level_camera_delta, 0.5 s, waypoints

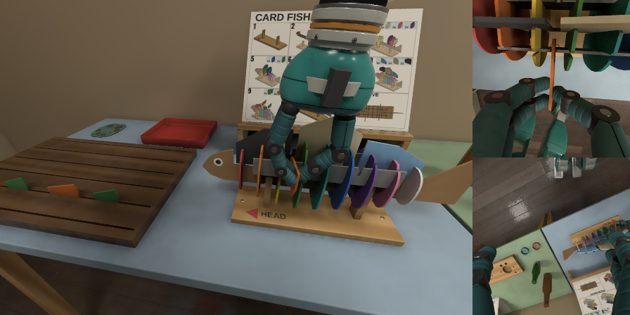R 276 -202 -15, 0 100 0, -85 0 53, 126, tips 0 -75 146, 12 74 147, -12 74 147. L 83 154 211, -8 100 2, 98 8 -18, 0, tips 0 8 145, 12 -8 146, -12 -7 146. Base. Head 32 32. Camera 283, 0 53 85, 100 0 0

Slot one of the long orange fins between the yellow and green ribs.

R500500500 L500500500500500500507t500504500i500497500m500496500 B500500500 E499500
